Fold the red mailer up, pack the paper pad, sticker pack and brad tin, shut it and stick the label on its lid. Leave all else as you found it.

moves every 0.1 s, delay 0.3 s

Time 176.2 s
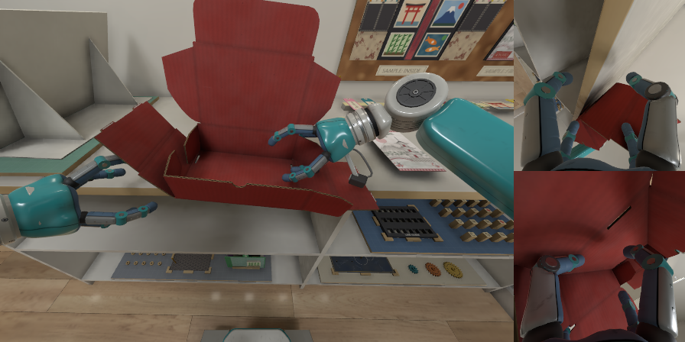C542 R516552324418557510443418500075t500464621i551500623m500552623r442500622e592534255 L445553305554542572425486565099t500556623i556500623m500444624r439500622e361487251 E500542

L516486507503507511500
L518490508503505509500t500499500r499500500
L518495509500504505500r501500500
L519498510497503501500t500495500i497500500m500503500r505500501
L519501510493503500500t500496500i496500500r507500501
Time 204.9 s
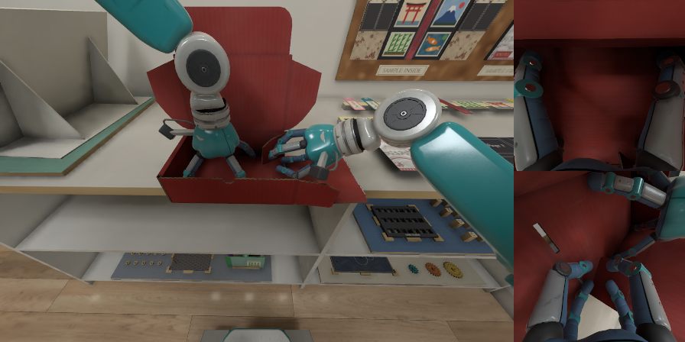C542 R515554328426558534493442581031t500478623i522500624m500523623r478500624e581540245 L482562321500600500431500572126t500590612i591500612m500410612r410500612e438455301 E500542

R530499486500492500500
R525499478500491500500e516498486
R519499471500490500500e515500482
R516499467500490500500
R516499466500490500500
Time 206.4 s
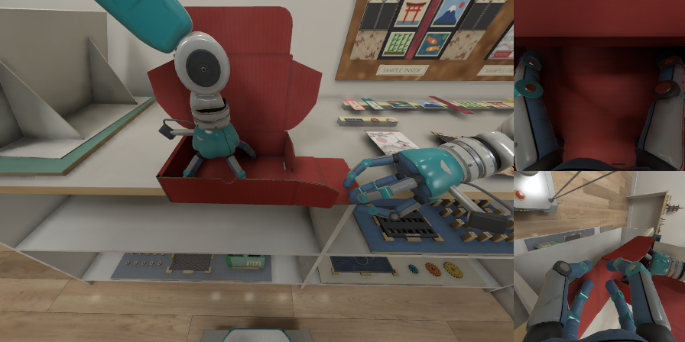C542 R544554301418558503462442572030t500478623i522500624m500522623r478500624e608535231 L482562321500600500431501572126t500590612i591500612m500411612r410500612e437455301 E500542

R484499481
R476499492e486507498
R472499500e482508507 Lr502500502
R473499504e483506511
R486499512
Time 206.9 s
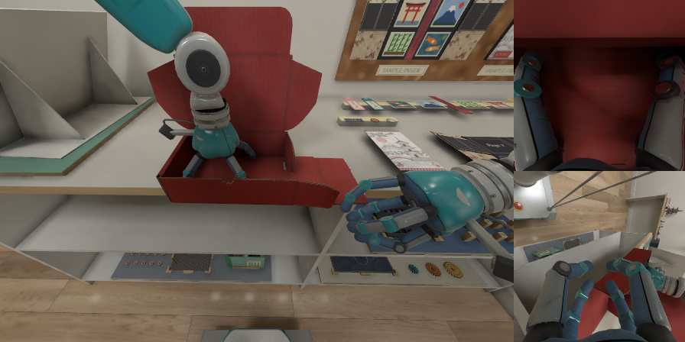C542 R537554288418558503462442572030t500478623i522500624m500522623r478500624e607537220 L482562321500600500431500572126t500590612i590500612m500410612r410500612e437455302 E500542

R501499519
R508499522 Li501500500
R509499523 Lr503500502
R505499524
R500498524
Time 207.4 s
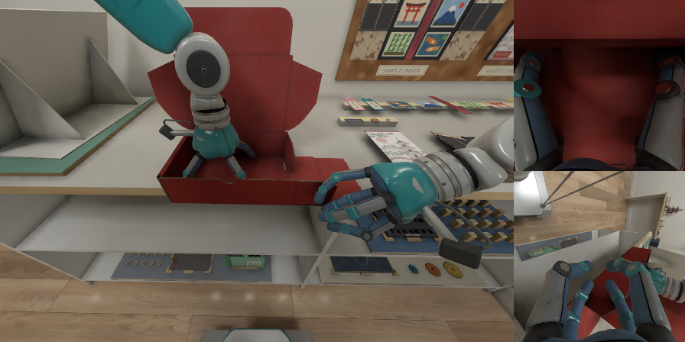C542 R529554294418557503462442572030t500478623i522500624m500522623r478500624e601539226 L482562321500600500431500572126t500590612i590500612m500410612r410500612e437455301 E500542

R494498523 Li499500500
R490499522m500502500
R487499520500498500500
R484499518500495500500
R481499515500493500500
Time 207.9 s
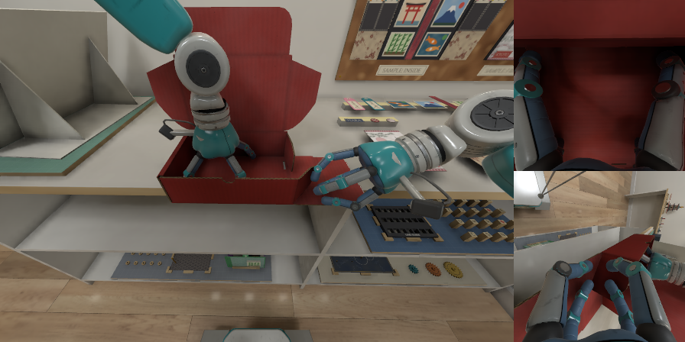C542 R529554307418557503462442572029t500478623i522500624m500521623r478500624e600538238 L482562321500600500431500572126t500590612i591500612m500410612r410500612e437455301 E500542

R479499512500491500500m500503501
R478499507500490500500 Lr503500501
R476498503500490500500i499500500m500501501
R476498498500490500500
R477499495500491500500m500499500
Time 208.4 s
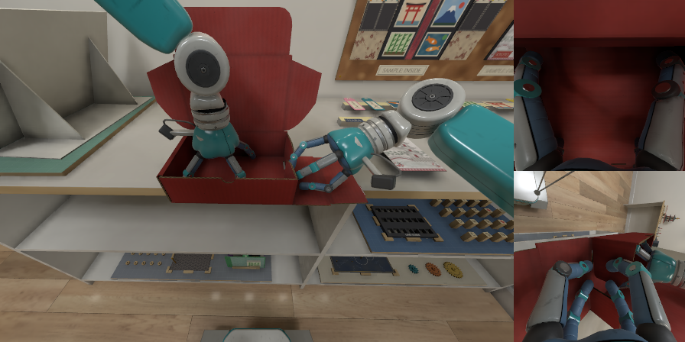C542 R520554315418557493453442567030t500478623i522500623m500522623r478500624e594535252 L482562321500600500431500572126t500590612i590500612m500410612r410500612e437455301 E500542

R486499496500495500500i502500500
R495499498 Lr501500501
R500499499
R500499499
Ri503500501
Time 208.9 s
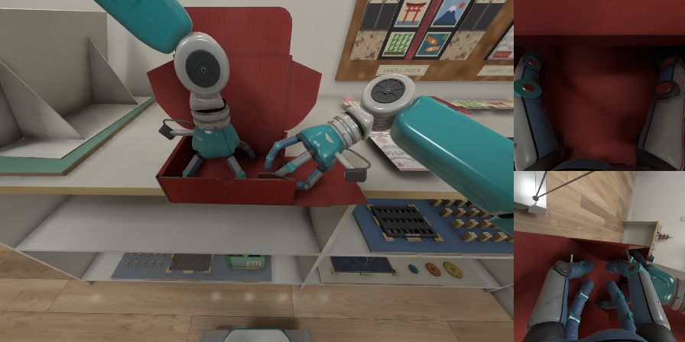C542 R510554314420557481444442560031t500478623i520500623m500522624r479500624e587533260 L482562321500600500431500572126t500590612i590500612m500410612r411500612e437455301 E500542

hold
Li501500500
hold
Lm500502502
hold
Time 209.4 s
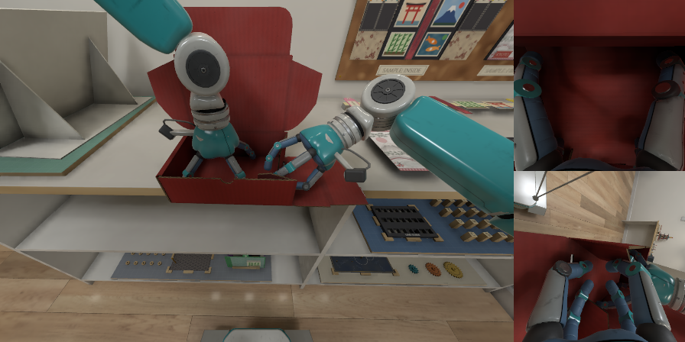C542 R510554313420557481445442560031t500478623i521500623m500522624r479500624e586533260 L482562321500600500431500572126t500590612i590500612m500410612r410500612e437455301 E500542

Li499500500
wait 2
Ri503500501
Lr501500501
R502499500500501500500
R515499501500505500500i502500500 Lm500502501
R529499502500510500500e515506482
R535499498500512500500
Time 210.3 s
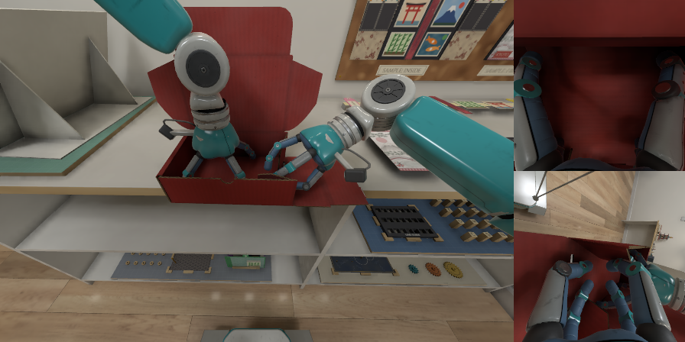C542 R510554313420557481445442560031t500478623i522500624m500522624r479500624e586533260 L482562321500600500431501572126t500590612i590500612m500410612r410500612e437455301 E500542

R535498492500512500500i500500499
R534498488500511500500i499500500 Li501500500m500502501r502500502
R532499487500510500500i498500500
R520499491500506500500
hold
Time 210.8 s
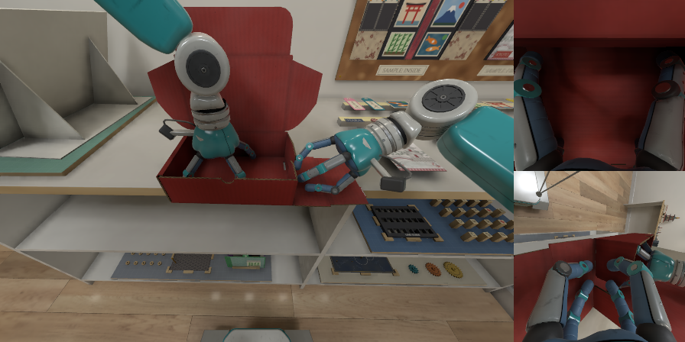C542 R526554313418557497457442569031t500478623i523500623m500522624r479500624e595535250 L482562321500600500431501572126t500590612i590500612m500410612r410500612e437455301 E500542

R500499500 Li499500500m500502501
hold
R500498499501501499500t500496500i504500500m500503500r496500500
R504497496502508492500t500495500i505500500m500505500r495500500
R509496494502515485500t500497500i503500500m500503500r496500500 Lm500501501r503500501
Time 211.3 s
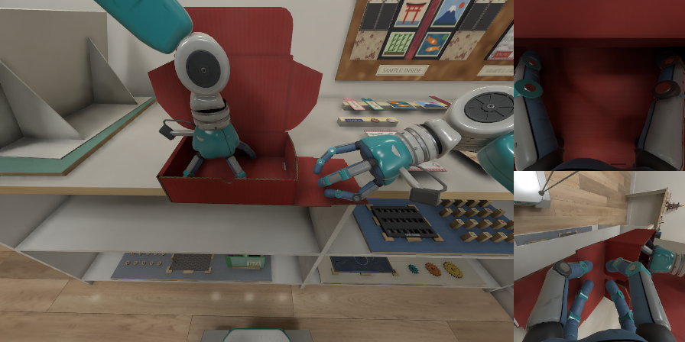C542 R533554310418557503462442572031t500478623i522500623m500522624r479500624e600536241 L482562321500600500431501572126t500590612i591500612m500410612r410500612e437455301 E500542

R512495492503518483500t500493500i508500500m500507500r492500500
R512494492504519483500t500497500i504500500m500503500r496500500e501503483
R511494492505520483500t500490500i510500500m500510500r490500500
R511495492505520483500t500497500i503500500m500503500r497500500
R511495493505520483500t500491500i509500500m500510500r491500500 Lr502500501
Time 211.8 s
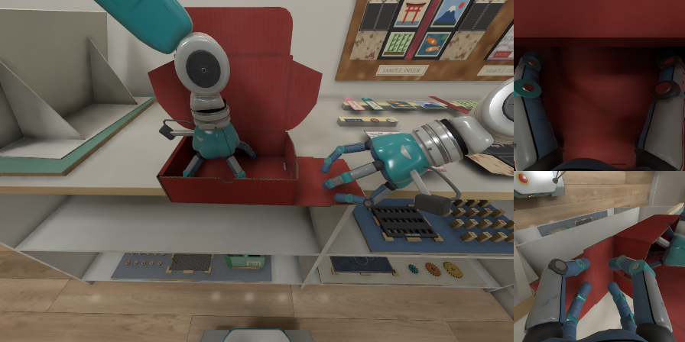C542 R537553308434572521467447578043t500471623i528500623m500528624r472500624e603537236 L482562321500600500431500572126t500590612i590500612m500410612r410500612e437455301 E500542

R511495494506520484500i507500500
R511495493507521484500
R510497491508520486500
R503506485513514491500t500497500i504500500m500503500r496500500 Lr501500501
R494516478519507496500i503500500 Li501500500
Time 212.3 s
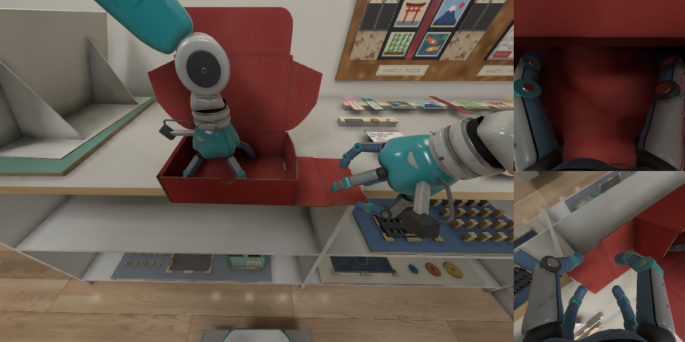C542 R544551305471583548481446582064t500461624i538500623m500538624r462500624e600539230 L482562321500600500431500572126t500590612i590500612m500410612r410500612e437455301 E500542

R488523471523502500500
R484526470524499503500
R483531478522497503500 Li499500500
R483534488519497503500
R483538498515497503500
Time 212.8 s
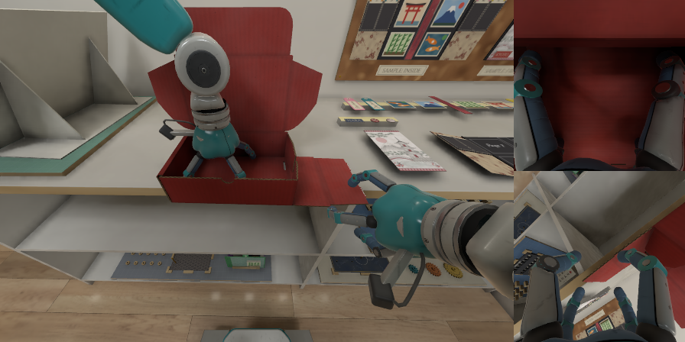C542 R542558295489566574490425565070t500458623i542500623m500541624r458500624e597540209 L482562321500600500431500572126t500590612i591500612m500410612r410500612e437455302 E500542

R485537505512497502500e473503490
R490523512507497501500e483506504
R497507517e496507515
R501499521 Li501500500
R502498520 Lr503500502
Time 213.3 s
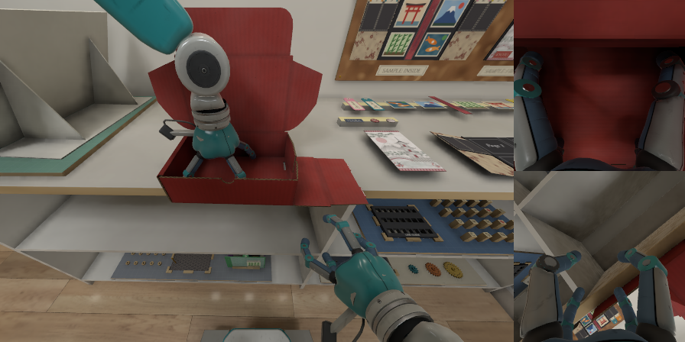C542 R533577292482542589492409541070t500458623i542500623m500542624r458500624e588538189 L482562321500600500431500572126t500590612i590500612m500410612r410500611e437455302 E500542

R501498512
hold
Li499500500
Rm500502500
Rm500502499
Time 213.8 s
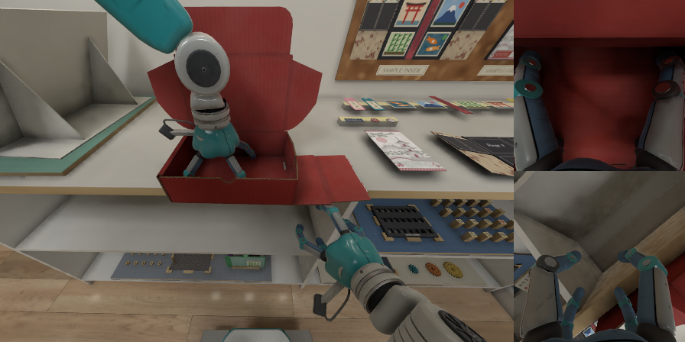C542 R533577300481541589492409540070t500458623i542500623m500541624r458500624e588540197 L482562321500600500431500572126t500590612i591500612m500410612r410500612e437455301 E500542

hold
hold
hold
Rm500502500
R500499500
hold
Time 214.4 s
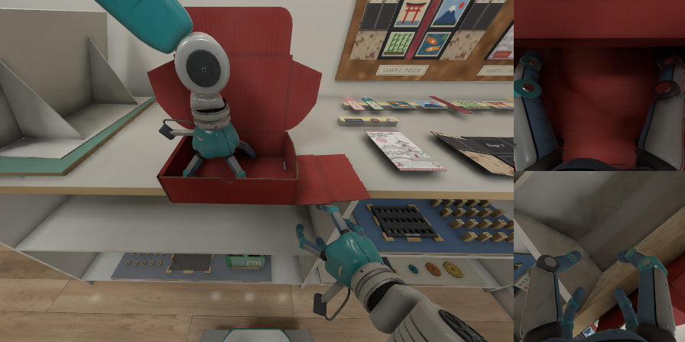C542 R533577300481541589492409540070t500458623i542500623m500542623r458500624e588540197 L482562321500600500431500572126t500590612i590500612m500410612r410500612e437455301 E500542

Rm500502500
R501493501500499500500t500498500i502500500m500504500r498500500 Li501500500
R501484501500498500500m500505500
R502478501500496500500t500495500i505500500m500508500r495500500
R502476501500494500500m500509500 Li499500500
R502476502500491500500t500493500i507500500m500513500r493500500 Lm500502502
R503476502500489499500i506500500m500513499
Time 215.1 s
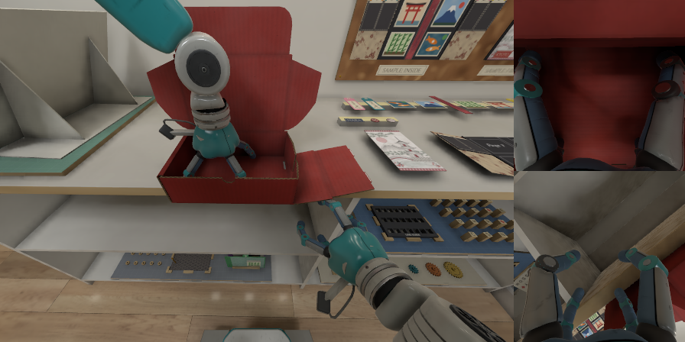C542 R534573301479541589491409540073t500456623i543500623m500543623r456500624e590540198 L482562321500600500431500572126t500590612i591500612m500410612r410500612e437455301 E500542

R505476502501487498500m500511499
R506477503502486496500
R505477504503485494500t500494499i507500499m500511498r493500499e541478535
R503477505503486493500t500494500i506500500m500511499 Li501500500
R501477505502487491500m500509499
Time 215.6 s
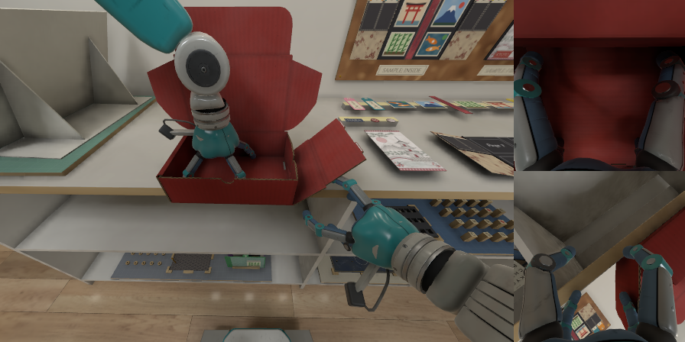C542 R536561301464541584481409536093t500449624i551500623m500555623r449500624e607536207 L482562321500600500431500572126t500590612i589500612m500410612r410500612e437455301 E500542

R496477503503488489500m500505499
R492479503503489487500t500495500i506500500m500507498r494500500
R489481505503490487500 Lr502500502
R487483507503492488500t500499500i502500500m500503500r498500501
R485486508503493490500m500500501r501500500
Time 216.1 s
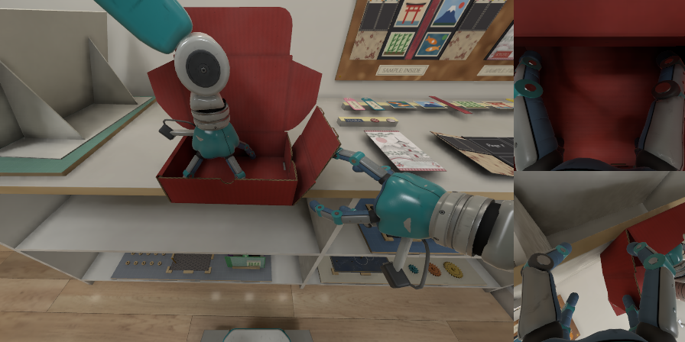C542 R535550303451544576459412524108t500442623i557500623m500563622r443500623e624524226 L482562321500600500431501572126t500590612i591500612m500410612r410500612e437455301 E500542

R483491510501495493500m500498501 Li499500500m500503501
R482496512498497497500i499500500m500497500
R482500512495498500500t500503500i496500500m500491501r505500500
R482502510492496501500m500494501r505500500 Lm500502501
R482504509488494502500i501500500m500494501r505500500
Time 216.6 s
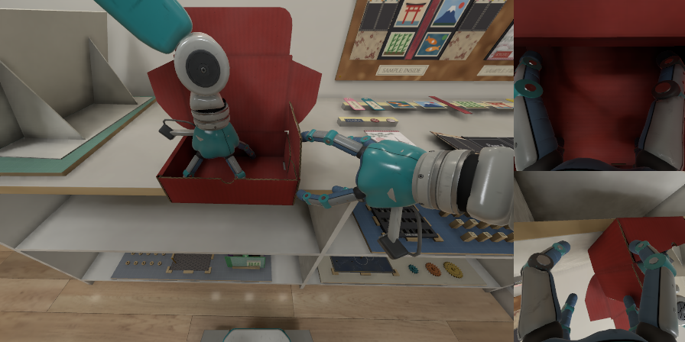C542 R527543308450550571441420514111t500440623i561500623m500565623r440500623e624520244 L482562321500600500431501572126t500590612i590500612m500410612r410500612e437455301 E500542

R482506509486492502500t500502500m500494500e494483534
R486505507488494501500e496484528 Lm500499500r502500501
Rt500502500m500496500 Lm500499499
R498500500498499500500t500499500i498500500m500498500r502500500 Lm500498499
Rt500504501i489500502m500489501r511500501
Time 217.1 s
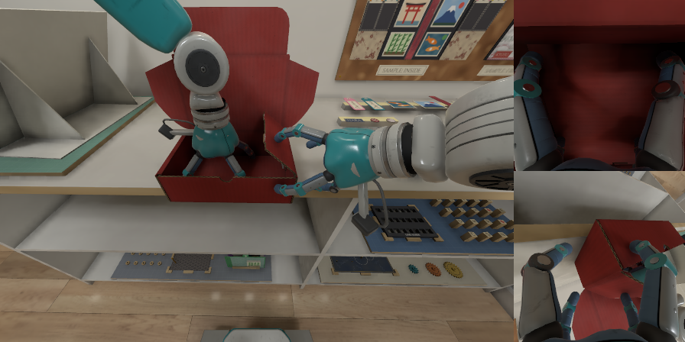C542 R518545312442560555441422522099t500444623i562500623m500557623r446500623e618517259 L482562321501600500431501572126t500590612i590500612m500412613r410500612e437455301 E500542

hold
Rt500505500i488500501m500488501r509500500 Lm500498499r502500501
Rt500504499m500490500r506500499 Li501500500
R501500501t500504499i489500500m500491499r504500499
Rt500497500i495500500m500505500r489500500 Lm500498499
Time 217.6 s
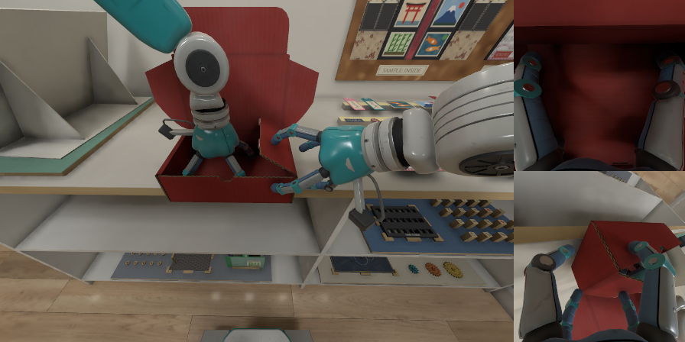C542 R517546312440561552441423524091t500448624i559500624m500552623r455500624e618514263 L482562321500600500431501572126t500590612i590500612m500411612r410500612e437455301 E500542

Rt500495500i496500499m500507500
R500499501500501500500t500496500i495500500m500508500
R500499501i494500500 Li499500500r501500501
hold
Ri493500500
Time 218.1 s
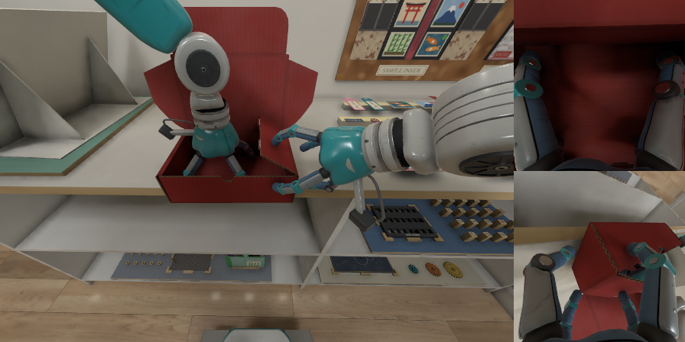C542 R517546312441562552441423524093t500447624i557500623m500553623r449500624e618514262 L482562321500600500430500572126t500590612i591500612m500410612r411500612e437455301 E500542

R499499500499500500500t500503500i497500500m500496500r503500500
R494502500493498501500i498500501m500495500
R490504500487496502500t500504500i499500501m500495500r504500500
R490504500486497499500t500502500m500494501r504500500
R492503499487499494500m500494501
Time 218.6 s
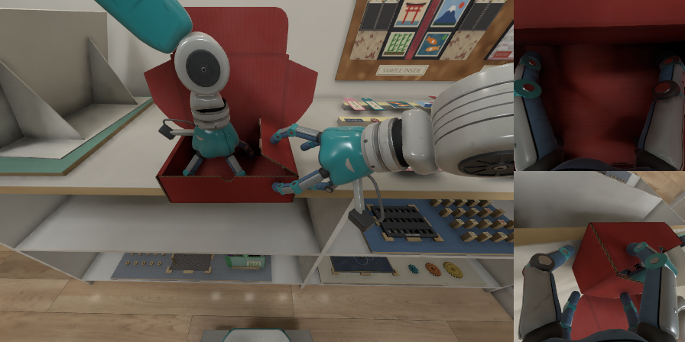C542 R516546312440562551442423526094t500448623i556500623m500556623r448500623e618514262 L482562321500600500430500572126t500590612i590500612m500410612r410500612e437455301 E500542

R495501498488500489500t500501500m500499501 Lr501500501
R496499498490501486500i494500500m500494500r505500500
R497499499490502485500t500503500i490500501m500491500r509500500
R497499499490503485500t500504499i490500500m500490499r510500499 Li501500500
R497499498490503485500t500503500 Lr501500500
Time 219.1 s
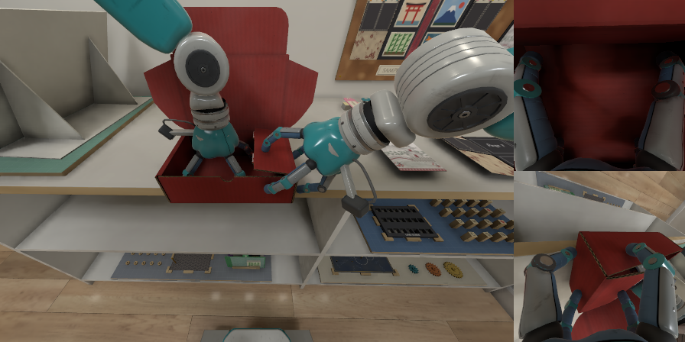C542 R513548311446577533434437541086t500451623i556500623m500550623r452500623e613508273 L482562321500600500430500572126t500590612i590500612m500410612r410500612e437455301 E500542

R497499498490503486500r509500499
R497499499490503486500m500495500 Li499500500r500500501
R497500499490503486500 Lr499500500
R497500499490504486500
R496501499490505486500t500501500i494500500m500496500r507500500
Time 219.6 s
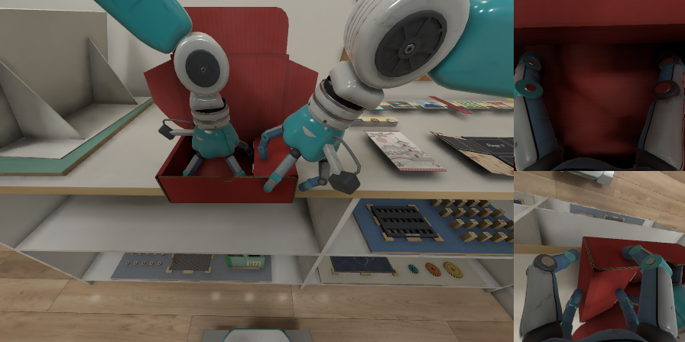C542 R512548311470593520423464553076t500455623i549500623m500544623r455500623e601502285 L482562321500600500430500572126t500590612i591500612m500410612r411500612e437455301 E500542

R496502499490506486500t500509499i487500499m500488499r515500498
R497503498491506488500t500501500i496500500m500502501r499500501 Li501500500
R498503499494504493500i496500500m500504501r497500500
R499502500
Ri497500500m500504500 Lr501500500
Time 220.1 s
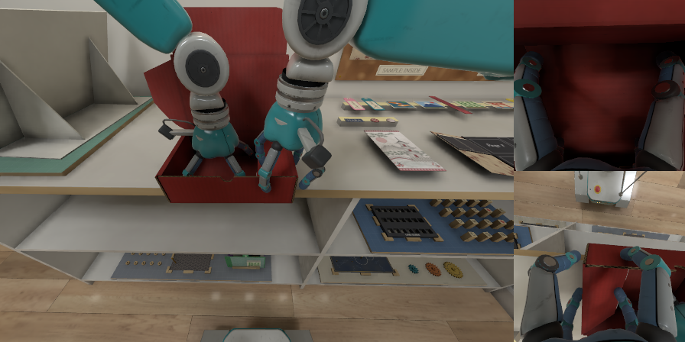C542 R512549310496600503423495563067t500459623i546500623m500540623r458500623e586498292 L482562321500600500430500572126t500590612i589500612m500410612r410500612e437455301 E500542

Rm500503500
Ri497500500 Li499500500
Rm500501500
Rt500501500m500501500
R500501500501502500500t500502500i496500500m500497500r503500500
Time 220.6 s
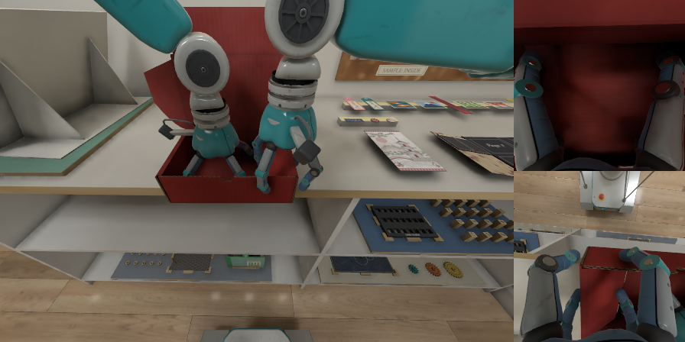C542 R511549309500600499424501565076t500456623i545500623m500546623r455500623e582497293 L482562321500600500430500572126t500590612i591500612m500410612r410500612e437455301 E500542

R501501500501505500500t500507499i490500499m500490499r510500499
R502502499500505500500t500514497i479500496m500478496r521500496
R503503499t500522494i466500490m500465490r533500490
R503503498t500521493i464500488m500469490r532500489 Lm500498499r499500500
R502503499t500519493i465500487m500480494r530500488 Lm500498498
R501503500t500508498i477499493m500501503r517499495
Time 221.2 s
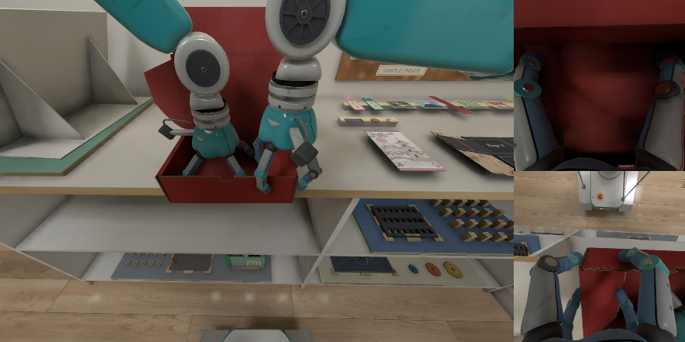C542 R512550309500600499427500568065t500462623i543500623m500541622r460500622e583498293 L482562321500600500430500572126t500590612i590500612m500410612r410500612e437455301 E500542

R500503500t500498501i489499498m500513506r505499500 Lr501500500
R500505500t500498501i496499499m500506502r501499500 Lm500496497
R501507500t500499500i501500500m500496497r499500500 Lm500495497
R501508500t500500499i502500501m500493496r499500500
R501508501i501500501m500493497
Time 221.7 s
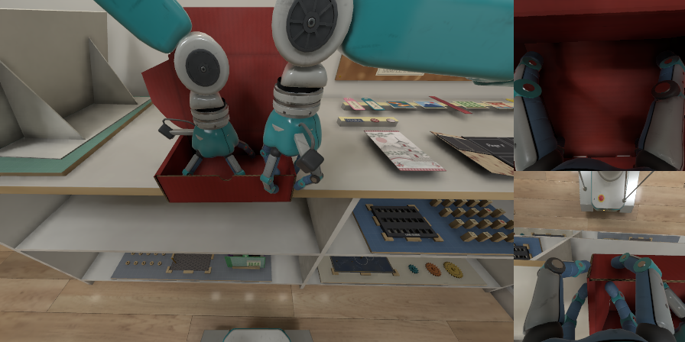C542 R513551308500600499427501568035t500474620i531500621m500523620r474500620e584499292 L482562322500600499430501572126t500590612i589500612m500412613r409500611e437455302 E500542

R501508500t500501500 Lm500495496
R501508499t500501500 Lm500494496
R501507499i499500499m500496499r501500500
R502506499t500499501i501500500m500499501r498500501
R503505499500501501500t500505500i486500497m500494501r511500498
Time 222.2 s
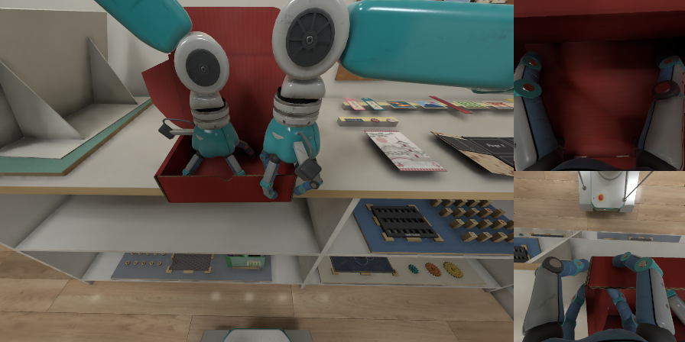C542 R513554307500600499427500568036t500473619i533500622m500522618r472500620e584500292 L482562322500600500430501572126t500590612i589500612m500411613r410500612e437455301 E500542

R504504498500501503500t500515495i472500489m500481493r525500490 Lt500501499m500493495
R505502497500500504500t500522490i464500481m500470484r534500482
R506502497500500506500i468500483m500468482
R506501497500501507500t500517491i471500484m500466479r530500483
R506500496500502508500t500515492i472500484m500468481 Lm500493495
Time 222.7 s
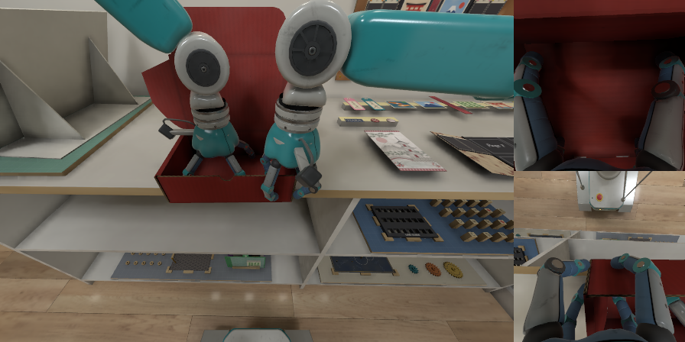C542 R513556307497600500427498568036t500475620i529500621m500524620r473500621e586501291 L482562322500600500430500572126t500589612i589500612m500411613r410500612e437455301 E500542

R506499497500502509500t500513493 Li501500500
R505498498500501509500i477500486m500470482r524500485 Lm500493495
R503496500500501507500t500507496i480500488m500474484r521500487 Lt500502499
R501495501i482500489
R500495501501501502500t500502499i484500490m500480487r517500490e503496501
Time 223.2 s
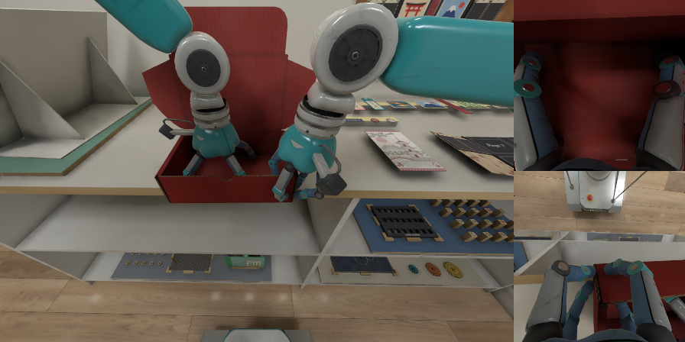C542 R516556305484599500428489568020t500486617i517500618m500519619r483500618e595504287 L482562321500600500430500572126t500589612i590500612m500410612r410500612e437455301 E500542

R499495502m500480486r516500490 Lt500503498i499500500r499500500
R499495502 Lm500494495
hold
Lt500504497
hold
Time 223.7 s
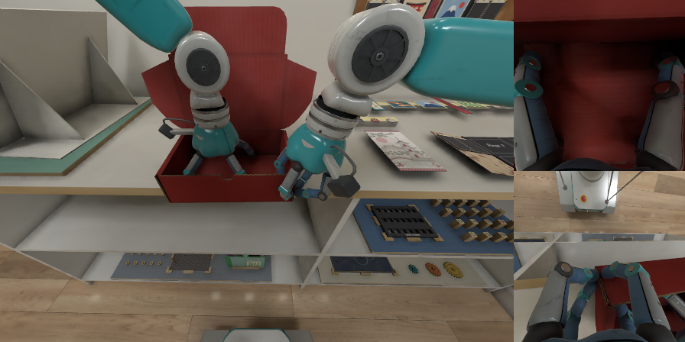C542 R516555304478598499429485568011t500490614i513500617m500515619r488500616e598504285 L482562322500600500430501571126t500589613i591500612m500410612r410500612e437455301 E500542

hold
Lt500504497m500493495
Lr501500501
hold
L500501496t500499502i496500503m500501501r503500502
R499498501 L500496496t500497503i495500504m500504503
R499500501r515500491 L501491496t500495504m500505504r507500505
R500500501 L501487497t500492505i495500504m500506504r509500506
L500485499t500493505i491500506m500506504r510500507
L500485500t500494504i494500504m500506504r507500504
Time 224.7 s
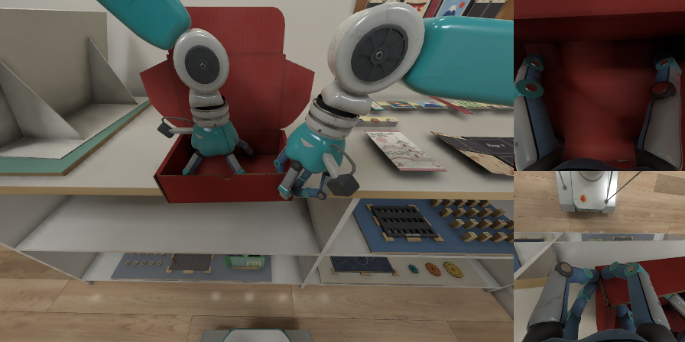C542 R516555304478598499429484569011t500490614i512500617m500515619r488500616e598504285 L482561321500600499430501572126t500587614i587500614m500413614r411500613e437454301 E500542

L501486499500500499500t500492504i491500505m500508505r509500505
L503490500500500496500e497492499
Ri488500492 L505495502500500493500t500493503i491500504m500508503r509500503e493498500
L506497502500500492500t500492501i489500502r508500501e489504501
L506498501500500492500t500493501i490500501m500509501r507500501
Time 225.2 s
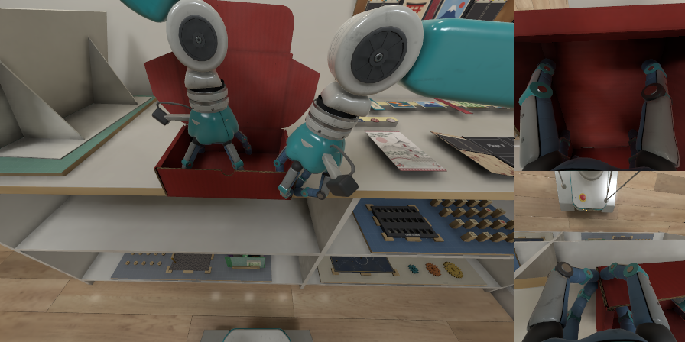C542 R516555305478597500429484569011t500491614i511500616m500515619r488500616e598504285 L483554321501600499431501572126t500576621i577500621m500423621r424500621e435450301 E500542

L507497502500500492500t500494500i493500500m500511500r505500500
L507497502500499492500t500494500i493500500m500512500r508500500
L507497502500499492500t500491500m500510500r511500500
L507497502501500492500t500492500i492500500r511500500
L507498501500500491500t500493500i490500500m500504500r509500500
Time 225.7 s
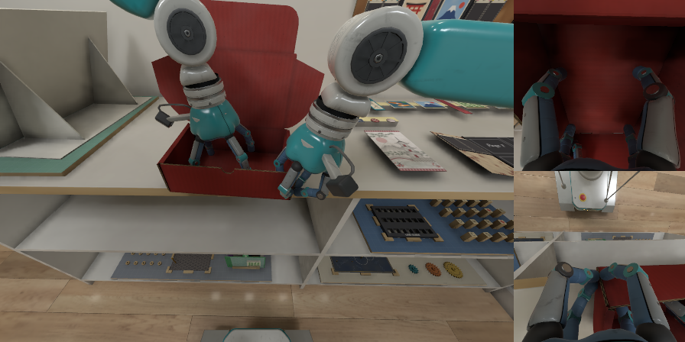C542 R516556305478597500429484569011t500491614i511500616m500515619r489500616e598504285 L486553322515599499431511572115t500565623i564500623m500437623r435500623e430450301 E500542

L507498501500500491500t500494500i489500500m500508500r507500500
L506497502500499492500t500494500i490500500m500510500
L507497502500499492500t500493500i493500500m500511500r508500500
L507497502500500492500t500493500i495500500m500505500r510500500
Rm500478485 L506498501500500492500t500493500i492500500m500507500r508500500
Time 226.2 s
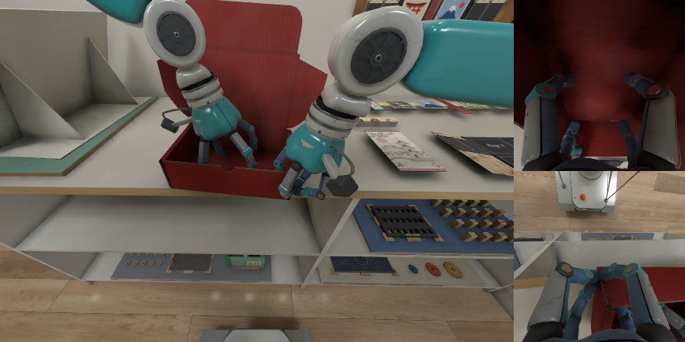C542 R516556305478597500429484569011t500491614i511500616m500516619r489500615e598504285 L490552324530595500433521572092t500553623i551500623m500448623r449500623e424454301 E500542

L507498501500500491500t500493500i490500500r506500500
L507497502500499491500t500492500m500508500r508500500
L507497502500499492500t500488500i493500500m500511500r511500500e493510499
L507497501500500492500t500488500i492500500m500512500r508500500e494510499
L507498501500500492500t500490500i492500500r508500500
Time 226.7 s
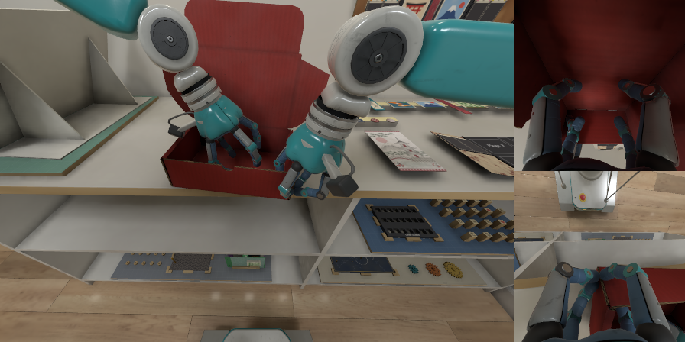C542 R516556305478597500429484569011t500491614i510500616m500516619r490500615e598504285 L494551325545589500437532571070t500542624i539500623m500459623r459500623e418460301 E500542

L507498502500500491500t500493498i488500497m500510497r511500497
L507498502500500491500t500496500i497500500m500504500r504500500
Rr513500492 L507497501500499492500t500491500i492500500m500508500r508500500
L507497501500499492500t500496500i497500500m500502500r502500500
L507498501500500492500t500489496i483500494m500516494r517500494
